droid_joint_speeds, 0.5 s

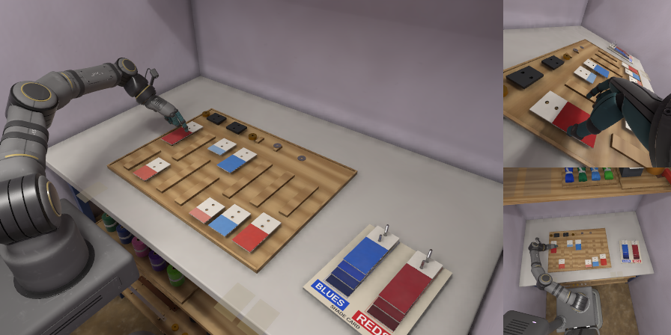R joints -63 72 -60 57 14 75 124, 561 215 56, 34 -2 -94, -2 -100 1, 44, tips 13 1 104, 12 77 105, 5 37 62. Torso joints 514. Base. Camera -22 -612 651, 58 53 -62, 65 -76 -4

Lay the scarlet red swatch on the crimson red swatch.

[0.00, 0.02, 0.01, -0.01, -0.01, -0.01, 0.01, 0.46, 0.000, 0.000, 0.000, 0.000, 0.000, 0.000, 0.000, 0.000, 0.000, 0.000, 0.000, 0.000, 0.000]
